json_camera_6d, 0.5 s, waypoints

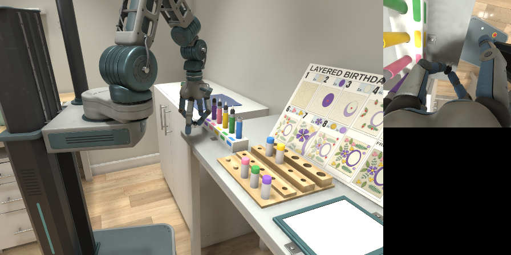R 14 -25 964, 2 93 38, -96 -8 26, 12, tips 0 -15 157, 97 0 156, 0 16 157, -97 0 156. Base. Camera 406, -3 -92 -38
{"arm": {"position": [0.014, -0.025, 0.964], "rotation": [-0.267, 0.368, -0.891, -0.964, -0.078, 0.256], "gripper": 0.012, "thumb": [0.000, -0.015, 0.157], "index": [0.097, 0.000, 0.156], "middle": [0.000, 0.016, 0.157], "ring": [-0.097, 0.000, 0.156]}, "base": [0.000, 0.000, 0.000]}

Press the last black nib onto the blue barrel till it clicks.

{"arm": {"position": [0.012, 0.014, 0.986], "rotation": [-0.265, 0.376, -0.888, -0.964, -0.077, 0.256], "gripper": 0.000, "thumb": [0.000, -0.010, 0.154], "index": [0.097, 0.000, 0.156], "middle": [0.000, 0.007, 0.152], "ring": [-0.097, 0.000, 0.156]}, "base": [0.000, 0.000, 0.000]}
